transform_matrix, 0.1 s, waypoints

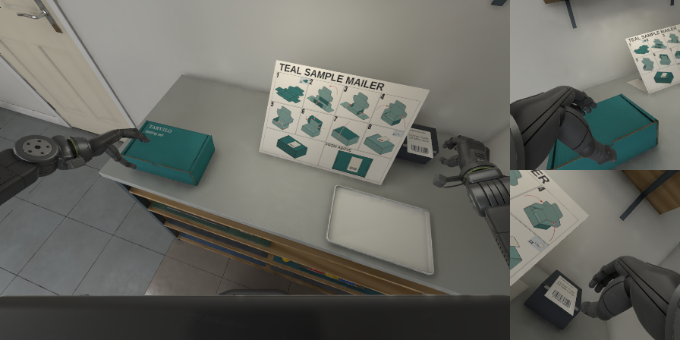R 488 -520 160, 55 -18 -81, 77 -28 58, 24, tips 13 21 105, 18 57 105, 4 58 105, -10 58 102, -24 60 92. L 495 319 155, 7 -54 -84, -93 27 -26, 68, tips 12 1 104, 18 -80 105, 3 -80 105, -10 -80 103, -23 -81 89. Base. Head 0 57. Camera 122 -1 647, 54 0 -84, 0 -100 0
right matrix: 0.332 0.766 0.550 0.488 0.943 -0.277 -0.184 -0.520 0.011 0.580 -0.815 0.160; gripper: 0.024; thumb: 0.013 0.021 0.105; index: 0.018 0.057 0.105; middle: 0.004 0.058 0.105; ring: -0.010 0.058 0.102; little: -0.024 0.060 0.092
left matrix: -0.370 -0.926 0.074 0.495 -0.794 0.274 -0.543 0.319 0.483 -0.259 -0.836 0.155; gripper: 0.068; thumb: 0.012 0.001 0.104; index: 0.018 -0.080 0.105; middle: 0.003 -0.080 0.105; ring: -0.010 -0.080 0.103; little: -0.023 -0.081 0.089
base: 0.000 0.000 0.000
head: -0.001 1.000

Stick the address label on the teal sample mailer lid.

right matrix: 0.327 0.766 0.554 0.488 0.945 -0.265 -0.191 -0.525 0.000 0.586 -0.810 0.160; index: 0.017 0.058 0.105; middle: 0.004 0.057 0.105
left matrix: -0.372 -0.925 0.078 0.495 -0.790 0.272 -0.549 0.320 0.486 -0.266 -0.832 0.155; gripper: 0.070; ring: -0.010 -0.080 0.102
head: 0.010 0.997
